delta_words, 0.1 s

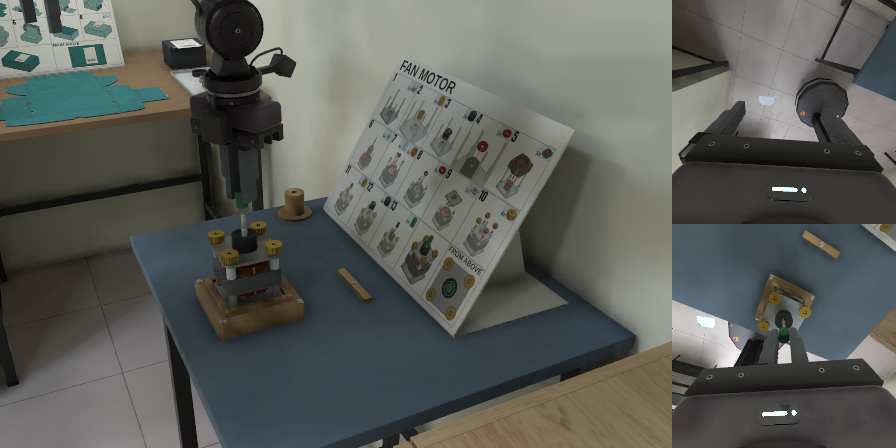R -121 367 810, 1 100 0, 82 -1 -57, 15. L -516 237 1243, 0 100 0, 66 0 -76, 110. Base. Camera 546, 0 46 89, 100 0 0

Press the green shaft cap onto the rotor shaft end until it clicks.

R left 2 down 6 tipaway 0 close 15 L right 1 near 1 B500500500
